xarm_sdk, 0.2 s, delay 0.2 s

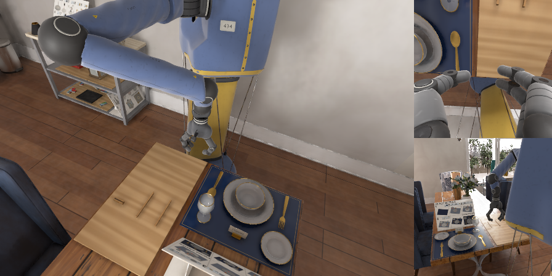R 460 -204 959, 0 0 -100, -55 -84 -1, 52, tips 0 -36 164, 15 38 169, -15 38 168. Camera 1159 -369 1758, -68 20 -70, 18 98 10
arm.set_servo_cartesian([460.0, -203.7, 959.3, -179.7, -0.1, -33.3])
arm.set_gripper_position(291)
arm.move_thumb(0.0, -36.4, 163.6)
arm.move_index(15.2, 38.1, 168.5)
arm.move_middle(-15.2, 38.2, 168.3)

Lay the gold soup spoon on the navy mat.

arm.set_servo_cartesian([460.2, -203.4, 959.2, -179.7, -0.1, -33.3])
arm.set_gripper_position(439)
arm.move_thumb(0.0, -50.0, 175.7)
arm.move_index(15.2, 50.1, 177.5)
arm.move_middle(-15.2, 50.5, 177.9)
